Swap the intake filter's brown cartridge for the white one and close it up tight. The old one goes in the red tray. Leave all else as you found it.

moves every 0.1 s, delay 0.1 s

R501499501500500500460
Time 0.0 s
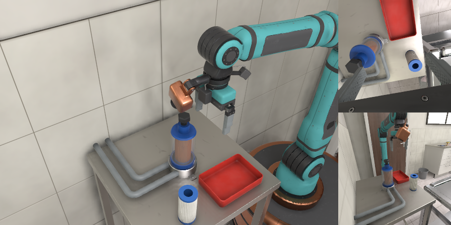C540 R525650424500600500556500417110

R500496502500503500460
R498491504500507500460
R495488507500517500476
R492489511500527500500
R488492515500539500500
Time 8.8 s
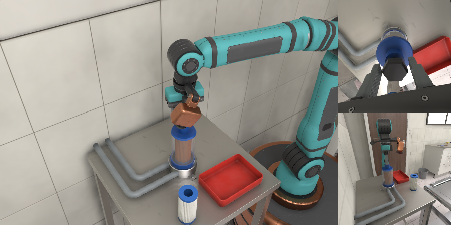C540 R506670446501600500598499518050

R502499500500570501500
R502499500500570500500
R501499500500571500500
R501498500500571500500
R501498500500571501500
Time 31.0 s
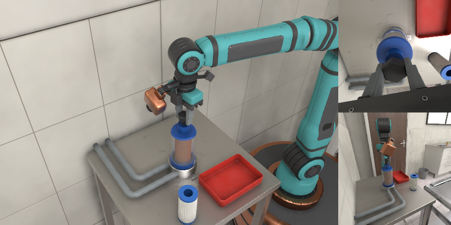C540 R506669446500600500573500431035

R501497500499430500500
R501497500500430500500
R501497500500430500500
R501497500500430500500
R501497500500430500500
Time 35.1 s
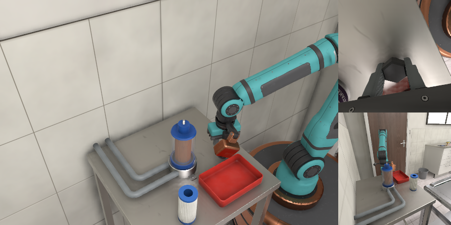C540 R544724465501600500597499524035

hold
R501499500
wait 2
R501492500
R501483500499501500500
R499466499498504500500
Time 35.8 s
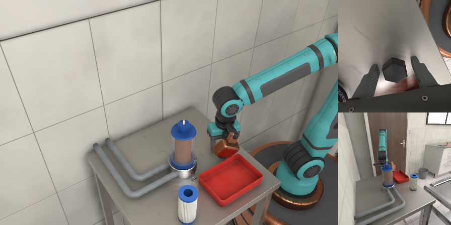C540 R544724465501600500597499524058

R497452497496509500510
R492443493492521500500
R488441489488532500500
R482443486484541500500
R479445484483544502500
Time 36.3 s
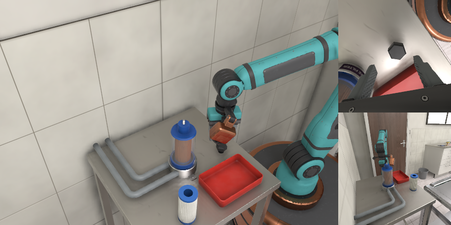C540 R541705463500600492600500504068

R475447483482545505500
R473447483483545507500
R470448483484544510500
R467450483486544511500
R464453482488544513500
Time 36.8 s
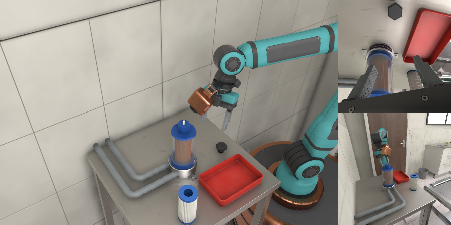C540 R531683456481594473582500442068

R462458483490542514500
R462470484492535513500
R463483485495526511500
R467504487497516507500
R471519489499509504500
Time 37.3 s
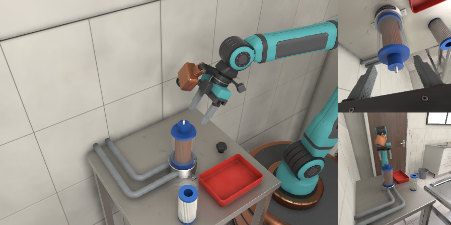C540 R515668449451585479538499407068

R478525493
R484523495
R490517497
R494511498
hold
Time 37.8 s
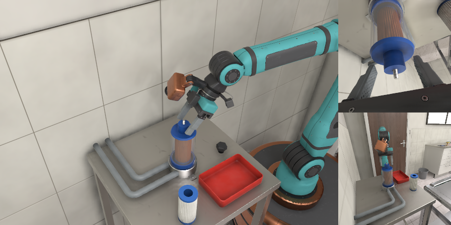C540 R505676445447583483530500405068

hold
hold
R501499500
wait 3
R501499501500500501460
R501499501500500501460
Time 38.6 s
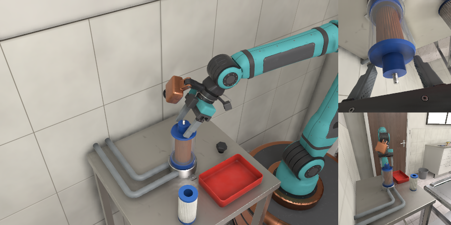C540 R504678445447583483531500405068

R501499501500500500460
R501499500500500500462
R501498500
R501492500
R501483500
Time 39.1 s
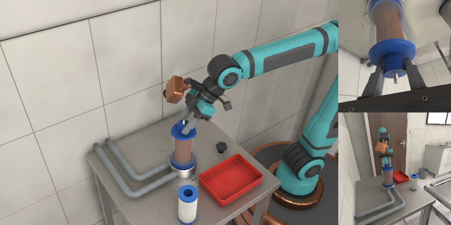C540 R504678445447583483531500405036

R501467500
R501451501
R501435501499501500500
R501425501499502500500
R501420500500504501500
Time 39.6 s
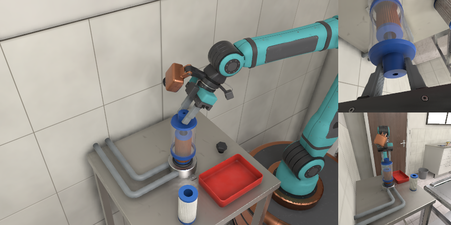C540 R504664445447583483530500405037

R501419500500504501500
R501420501500505501500
R501425504500504501500
R504436512500504501500
R507450522500503501500
